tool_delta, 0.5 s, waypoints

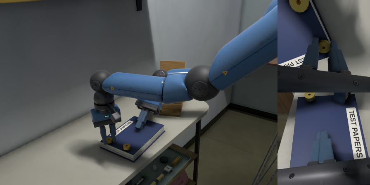R -25 487 773, -44 62 -64, -86 -11 49, 0. L -135 490 702, 0 100 0, -94 0 -34, 22. Base. Camera 1336, -2 41 91, 100 5 0

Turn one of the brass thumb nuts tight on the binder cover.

R495498504501499500501 L499501501499500626478 B500500500
